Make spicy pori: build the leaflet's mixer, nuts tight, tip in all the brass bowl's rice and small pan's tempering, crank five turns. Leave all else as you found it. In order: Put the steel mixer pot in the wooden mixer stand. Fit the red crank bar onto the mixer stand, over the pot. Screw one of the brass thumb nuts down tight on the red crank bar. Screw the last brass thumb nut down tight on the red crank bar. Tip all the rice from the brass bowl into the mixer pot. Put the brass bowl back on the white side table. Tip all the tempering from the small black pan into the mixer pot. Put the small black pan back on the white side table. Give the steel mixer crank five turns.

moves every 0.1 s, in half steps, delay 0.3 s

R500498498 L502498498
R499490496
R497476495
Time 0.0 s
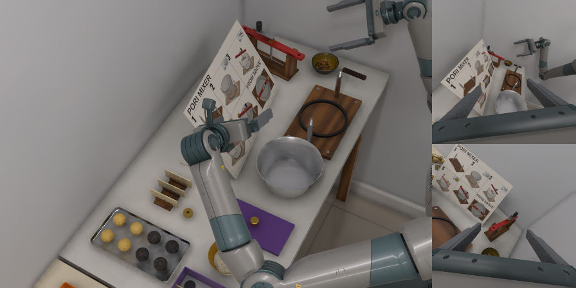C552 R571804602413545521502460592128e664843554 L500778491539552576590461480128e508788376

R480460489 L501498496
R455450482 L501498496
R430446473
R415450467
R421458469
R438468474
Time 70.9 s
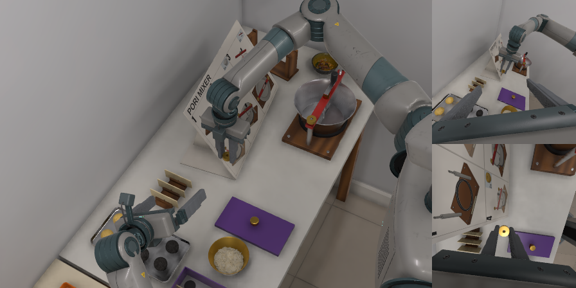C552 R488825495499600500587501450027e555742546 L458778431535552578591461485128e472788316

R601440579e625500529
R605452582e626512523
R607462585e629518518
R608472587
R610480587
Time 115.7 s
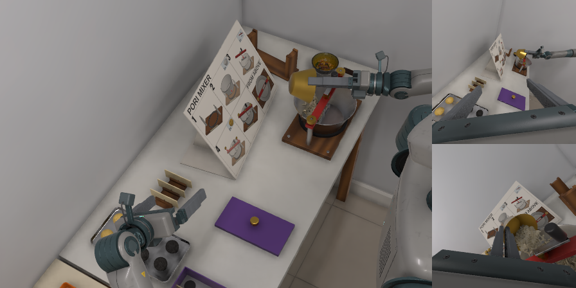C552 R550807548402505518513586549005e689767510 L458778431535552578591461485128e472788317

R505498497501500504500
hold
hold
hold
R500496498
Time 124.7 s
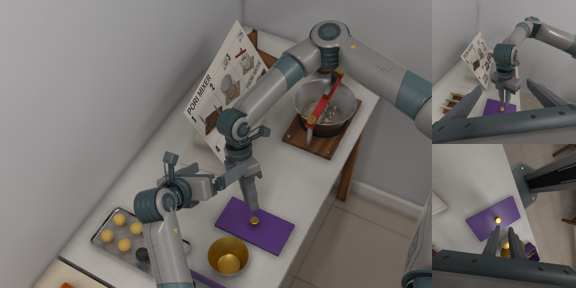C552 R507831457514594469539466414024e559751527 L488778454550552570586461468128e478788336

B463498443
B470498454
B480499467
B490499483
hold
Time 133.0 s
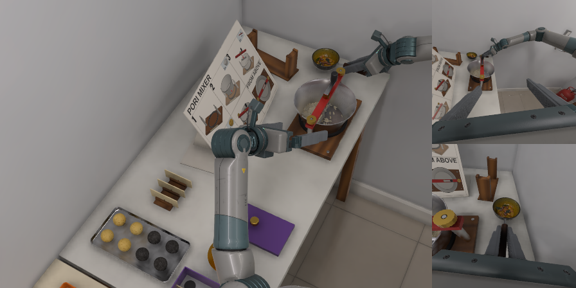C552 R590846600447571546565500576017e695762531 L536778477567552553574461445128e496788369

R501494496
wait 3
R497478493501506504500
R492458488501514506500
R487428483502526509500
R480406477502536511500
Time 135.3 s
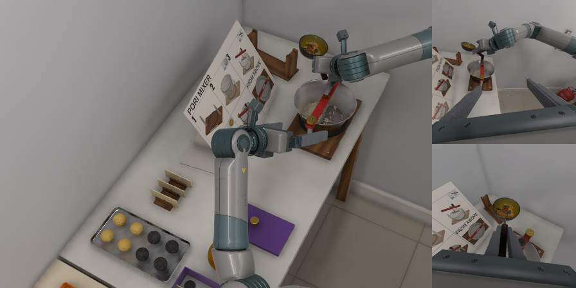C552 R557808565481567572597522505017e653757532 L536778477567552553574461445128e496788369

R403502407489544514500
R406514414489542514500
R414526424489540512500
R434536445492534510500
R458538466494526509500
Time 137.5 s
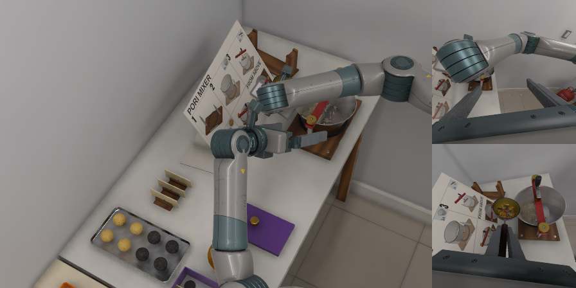C552 R523815536509577563580532449017e602765507 L536778477567552553574461445128e495788370

R529474500502502547500
R529476500502502549500
R531480500504502550500
R533482499504500550500
R535484499502500549500
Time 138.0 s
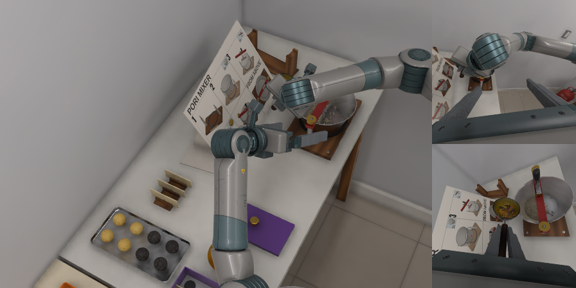C552 R527812536488577563568553449017e615768516 L536778477567552553574461445128e495788370

R535484499502500547500
R535488499500500545500
R535490497501500543500
R533492497501500541500
R531494497502502539500
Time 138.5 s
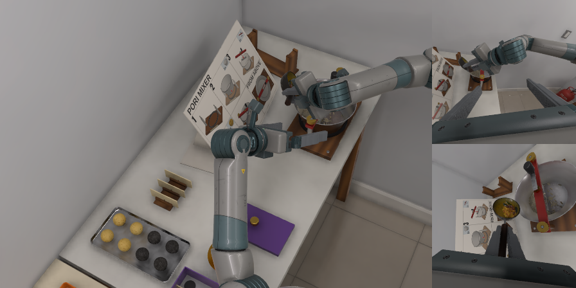C552 R533809536462567564545573449017e635775525 L536778477567552553574461445128e495788370

R531494499502502537500
R531498499503500535500
R531498499503500535500
R531498497503500535500
R531496497503500535500
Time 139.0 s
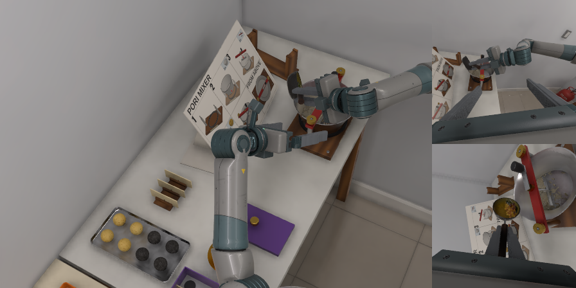C552 R540808536445554564522583449017e652784528 L536778477567552553574461445128e495788370

R531498497503500535500
R531498497502500537500
R533498497502500537500e568530488
R533498497502500537500e565532485
R531498497503500535500
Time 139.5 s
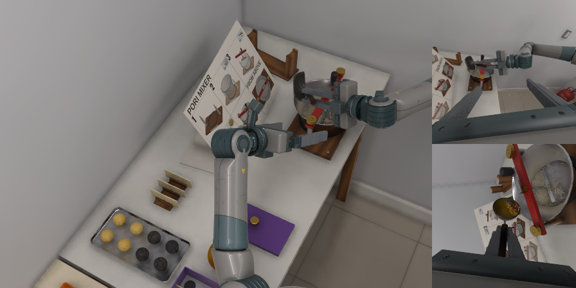C552 R546808536433538564501586449017e666791527 L536778477567552553574461445128e496788370

R531500497501500535500
R531500497503500535500
R529502496501500535500
R526502495501500531500
R517502498501500523500
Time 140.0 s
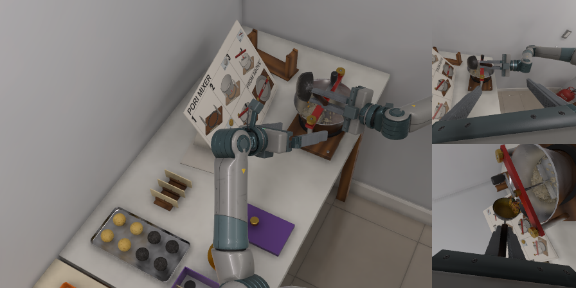C552 R552809536426520564479584449017e680798524 L536778477567552553574461445128e495788370

hold
hold
hold
R501496496
hold
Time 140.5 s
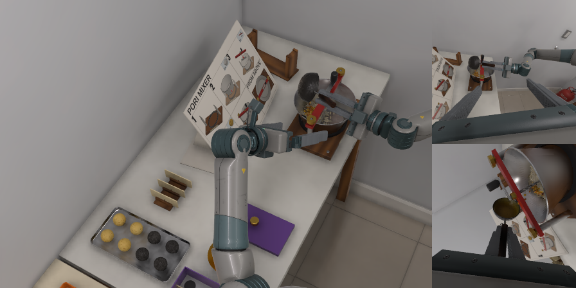C552 R556810536423508564465579449017e688804520 L536778477567552553574461445128e495788370

hold
hold
hold
R499496496
hold
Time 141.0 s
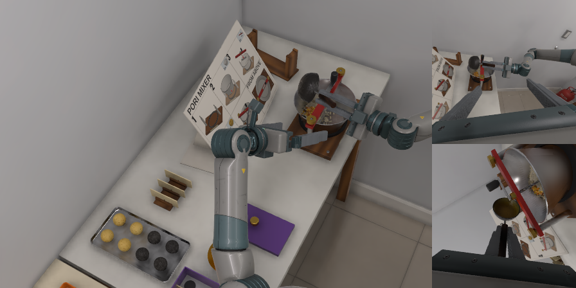C552 R556810536423508564465579449017e688804520 L536778477567552553574461445128e495788370

hold
hold
R500496498
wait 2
R490494498502500490500
R480490496503502476500
R468488495502500464500
R462488496502500455500
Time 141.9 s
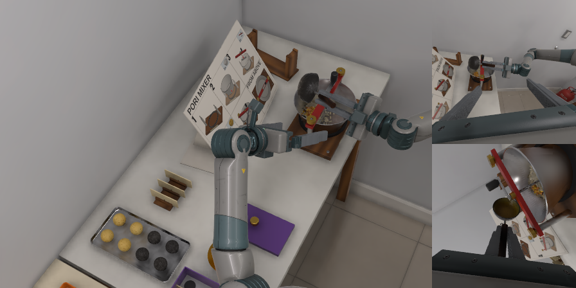C552 R556810536423508564465579449017e688805520 L536778477567552553574461445128e495788370

R458490497502500451500
R458492497502500451500
R458492497502498451500e403442522
R458492497500498451500
R460492497501498449500
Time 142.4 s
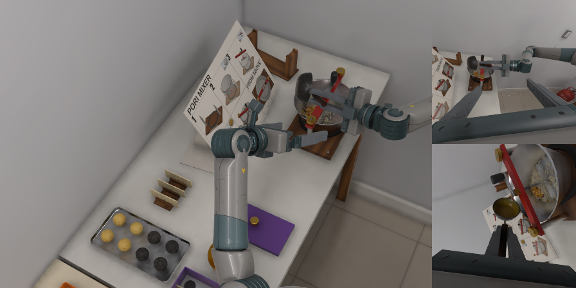C552 R550809536428526564485585449017e677798524 L536778477567552553574461445128e495788370

R462490498503498449500
R478478506512496454500
R500464518521494460500
R525464536528490463500
R540472552532486466500
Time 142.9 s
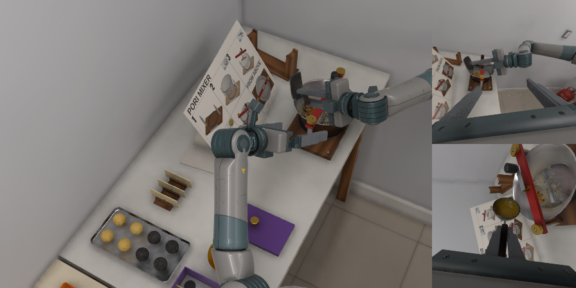C552 R541808536441549564516585449017e657786528 L536778477567552553574461445128e496788370

R552486564534484466500
R556496572534482466500
R560502572532480464500
R562506575530480464500
R565508576530478464500
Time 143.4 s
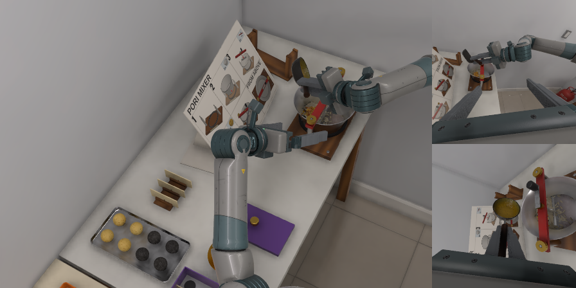C552 R544804544450552569542584467017e656777530 L536778477567552553574461445128e495788370

R567510576528478465500e580470507
R569510578528476465500e581466505
R570510581526474465500
R572514581526472465500
R572518581524472466500
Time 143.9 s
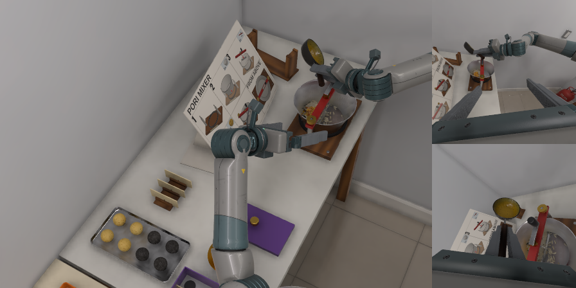C552 R556806559452549573565575492017e671771533 L536778477567552553574461445128e495788370

R572524581522470466500
R572530581522470466500
R569538578520468465500
R566548574520468465500
R560558564517468467500
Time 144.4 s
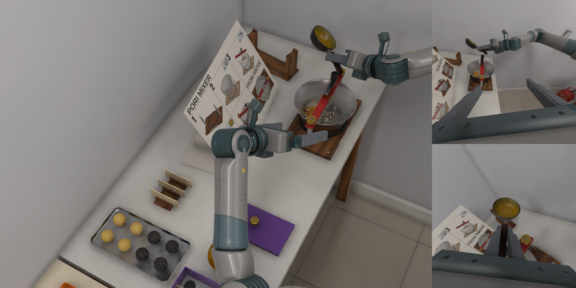C552 R570810576449549571580557518017e689765532 L536778477567552553574461445128e495788370

R554568555515466467500
R544576542513466466500
R536580532512466466500
R527580524509464467500e478490507
R520580519507464467500
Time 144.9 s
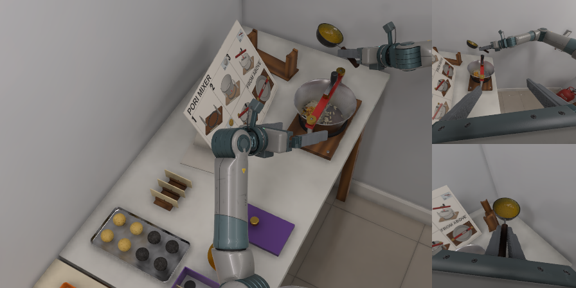C552 R583821592445554564584533544017e701763530 L536778477567552553574461445128e495788370

R517578516507464467500
R515576516505464468500
R514568513504470474500
R510558512504478482500
R507546508503488488500
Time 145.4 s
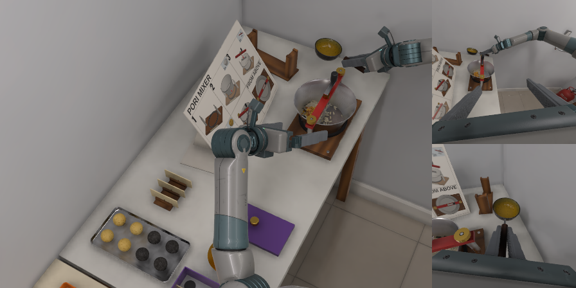C552 R589838597444564553575511566017e698760531 L536778477567552553574461445128e495788370

R504534501
R502518498502498498500
R501508496500500500519
hold
R501500496500500500500
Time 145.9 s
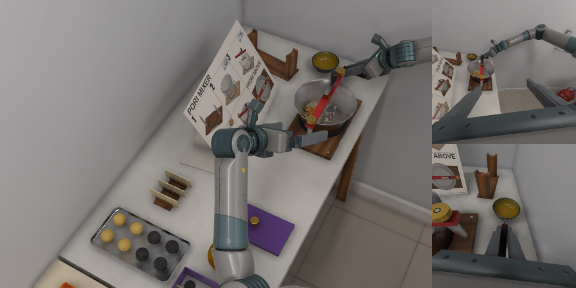C552 R590851600446571545565500576017e690758533 L536778477567552553574461445128e495788370

R498498498
hold
hold
hold
R511484488
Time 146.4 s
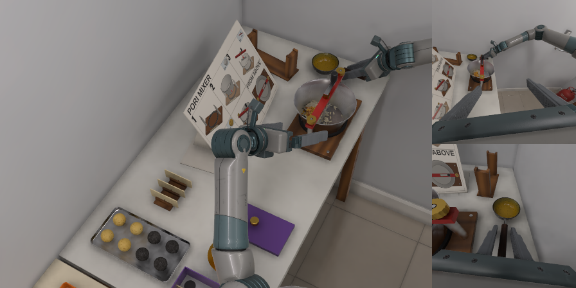C552 R590853600446571545564500577036e690759533 L536778477567552553574461445128e495788370

R521468478
R537444461498500498500
R547424445495500495514
R540406431490500490500
R523398421486500487500
R495394417485500484500
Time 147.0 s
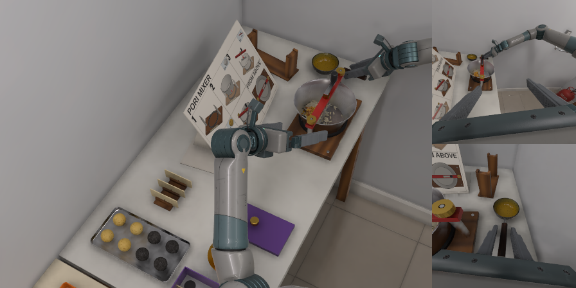C552 R593849598446571545564500576036e694757532 L536778477567552553574461445128e495788370

R475398415485498483500
R455400416485498483500
R442404418485498483500
R433406420485500483500
R427410421485500483500e412434512
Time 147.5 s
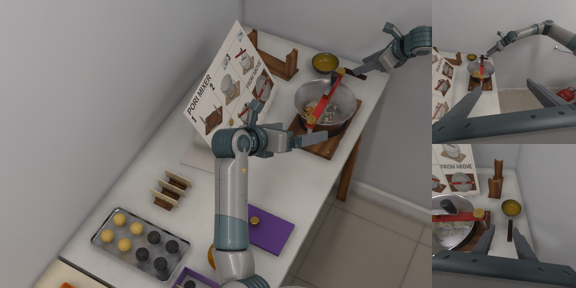C552 R596829584452578540565500576050e704746529 L536778477567552553574461445128e495788370

R425418422485500483500
R424430424487500485500
R441462440488500487500
R460490457
R481506475495500495500
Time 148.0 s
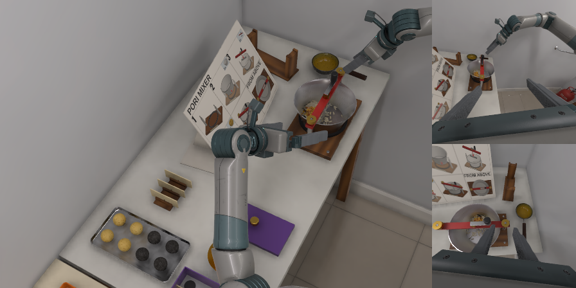C552 R584811568462587532564500576050e691734531 L536778477567552553574461445128e495788370

hold
hold
hold
R498498498
hold
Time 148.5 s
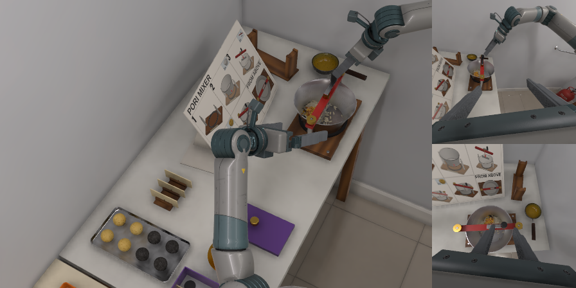C552 R575808560468591527565500576050e681730532 L536778477567552553574461445128e495788370

hold
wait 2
R498510502502500500500
R490526506
R483546513
R478560518e458524507
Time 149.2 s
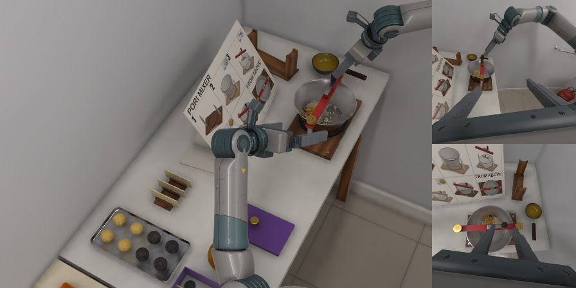C552 R575808560468591527565501576050e680730532 L536778477567552553574461445128e495788370

R478556516e460520506
R483548513
R488534508
R491526504
R495516503
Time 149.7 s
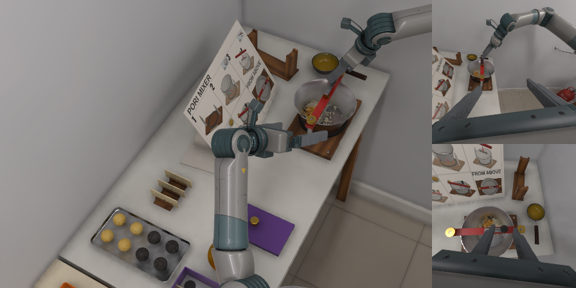C552 R572817563468591527565500576050e676733533 L536778477567552553574461445128e495788370

hold
hold
hold
R502502498500502500469
hold
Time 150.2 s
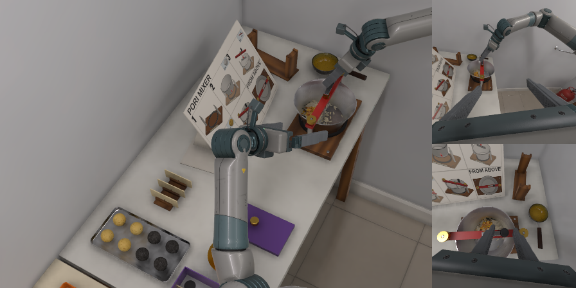C552 R570822564467591527564500576051e673736533 L536778477567552553574461445128e495788370

hold
hold
hold
R500502498500500498497
hold
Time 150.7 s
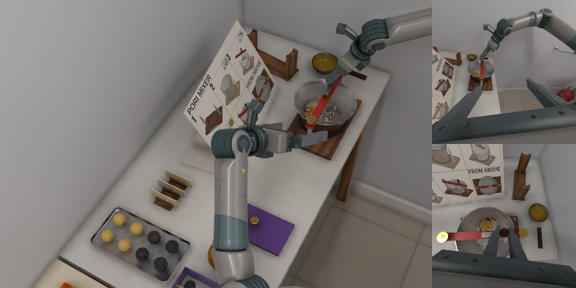C552 R570822564467590527565501576022e673736533 L536778477567552553574461445128e496788370

hold
hold
R514502491
R527502481
R541502460
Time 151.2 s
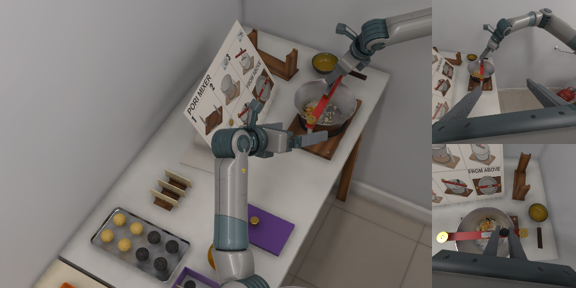C552 R570822564468591527565500576022e672736533 L536778477567552553574461445128e496788370

R545502434
R531502406500498500500
R506502389498498500508e494492499
R465500386e455486500
R430500399e416484500
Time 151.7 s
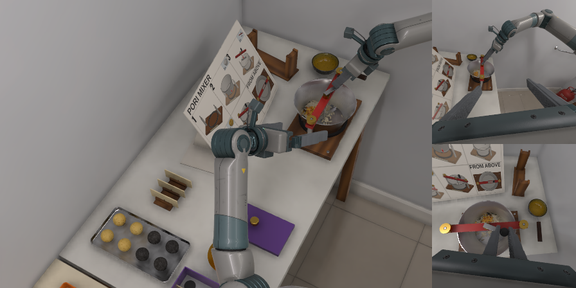C552 R576822559468590529566499575022e678736533 L536778477567552553574461445128e495788370

R401498429500498500506
R387500465500498500507
R390498507
R400500546
R425500580
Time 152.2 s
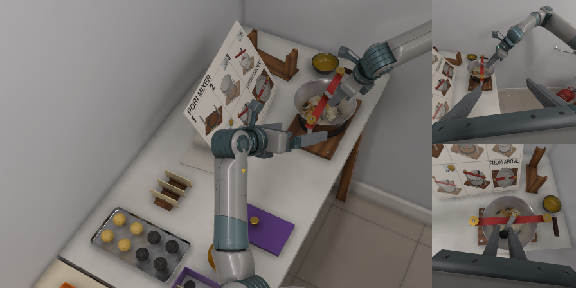C552 R566822540468591528565499576022e670733533 L536778477567552553574461445128e496788370

R456500601
R496500612e493522503
R536500608e527514506
R573500589
R601498561
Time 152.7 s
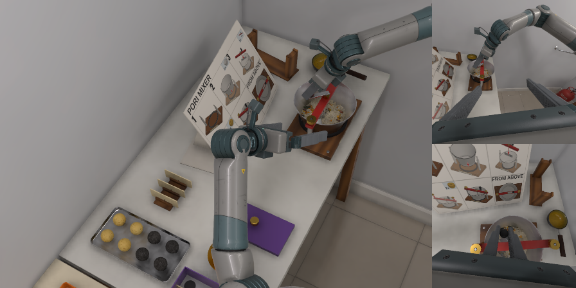C552 R550822552468591527565500576022e653735531 L536778477567552553574461445128e496788370

R616498521502500500500
R616496482
R601498438500500498505e592498500
R578502404498498498508e568492496
R537502387498498498506
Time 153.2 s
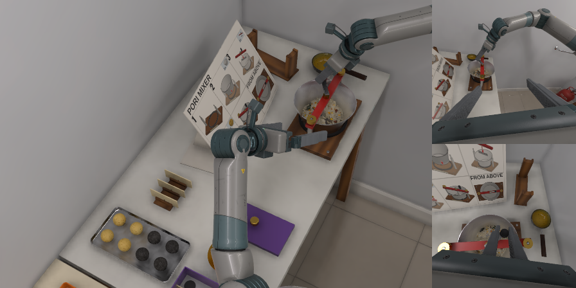C552 R564822566467590528565500576024e666737533 L536778477567552553574461445128e495788369

R498502379
R456502390
R422500407
R396500443
R386498477e383492493
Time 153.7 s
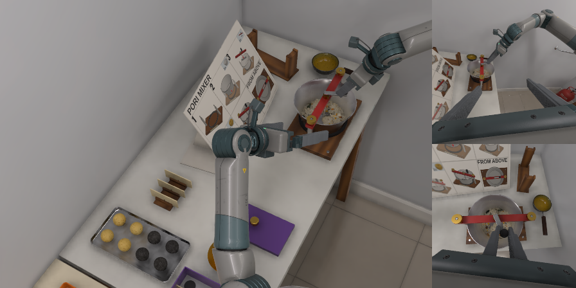C552 R576822548468590529565499576022e680735533 L536778477567552553574461445128e496788370

R391498521
R405500559
R436502588
R469502606502500502500
R513502611
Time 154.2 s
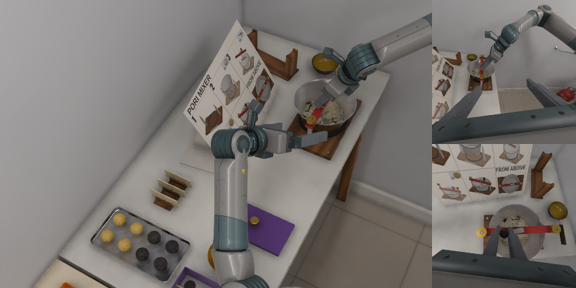C552 R556822541468591527565499576022e660734532 L536778477567552553574461445128e496788370

R551500605e537516508
R587500580e567510511
R610498548e592504510
R618498505e605502506
R614496467e604500502
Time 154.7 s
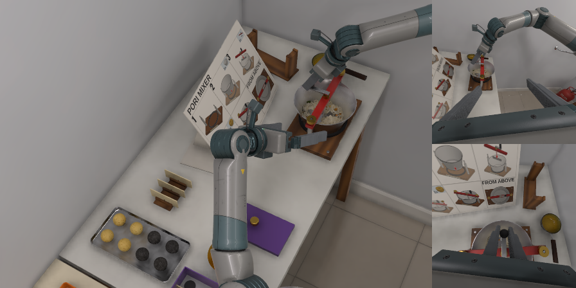C552 R553823562467591527565500576022e656737532 L536778477567552553574461445128e495788370

R596500427e584498498
R565502397e558496496
R521502384
R481502379
R439500395
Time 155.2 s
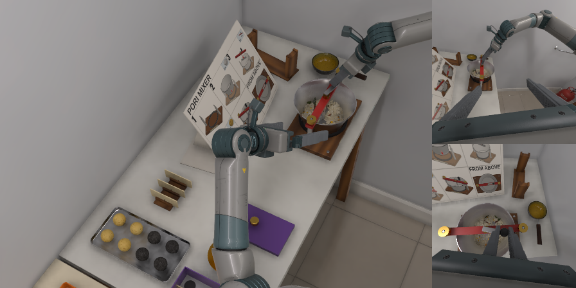C552 R575822560467590529565499576022e677737533 L536778477567552553574461445128e495788370

R409500419
R398498453
R401498485e397494494
R421498507
R445500519
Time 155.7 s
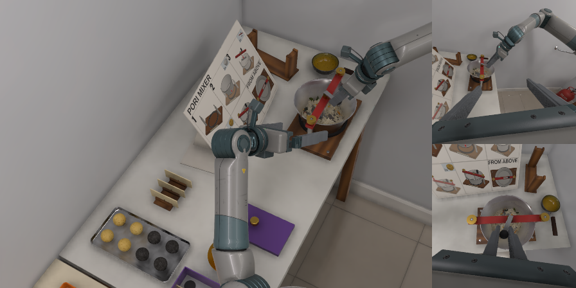C552 R568823541468590528565499576022e672736533 L536778477567552553574461445128e496788370

R468502514
hold
hold
hold
R498502498
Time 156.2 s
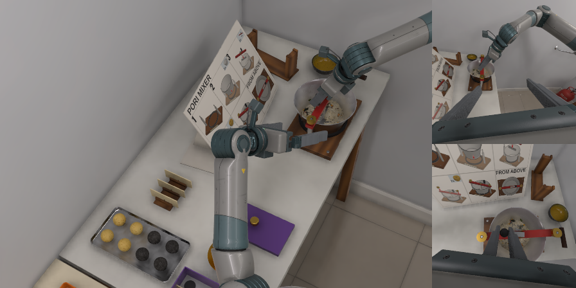C552 R555822542468591528565500576022e658735532 L536778477567552553574461445128e495788370

hold
hold
hold
R489502504
R478502516
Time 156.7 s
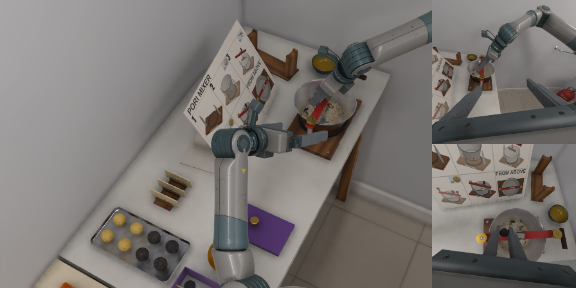C552 R555822542468590528565500576022e657735532 L536778477567552553574461445128e496788370

R469502540
R468502563
R485502587
R511502601
R546502598e537516508
